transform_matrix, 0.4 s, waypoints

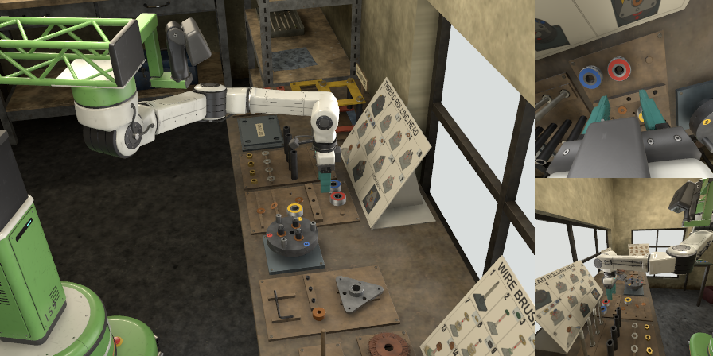R 796 318 884, -1 0 -100, 20 -98 0, 54. Base. Camera 944 -1155 1962, -17 80 -58, 98 18 -5
matrix: 0.980 0.199 -0.005 0.796 0.199 -0.980 -0.004 0.318 -0.006 0.003 -1.000 0.884; gripper: 0.054
base: 0.000 0.000 0.000

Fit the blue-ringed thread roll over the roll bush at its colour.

matrix: 0.980 0.199 0.000 0.816 0.199 -0.980 0.002 0.383 0.000 -0.002 -1.000 0.855
